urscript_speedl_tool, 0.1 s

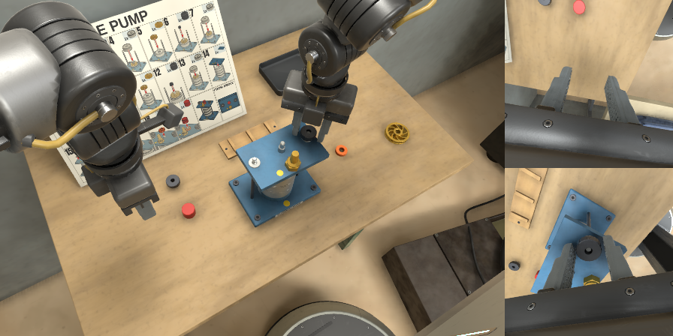R 121 556 393, 0 100 0, 95 0 -30, 37. L -155 514 234, 0 100 0, 50 0 -86, 44. Camera 739, 2 87 49, 100 -3 0

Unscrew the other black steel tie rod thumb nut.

speedl(in_tool([-0.003, -0.005, -0.004, -0.01, 0.00, 1.96]), a=5) # right
rq_move(170) # right
speedl(in_tool([0.000, 0.000, 0.000, 0.00, 0.00, 0.00]), a=5) # left
rq_move(153) # left
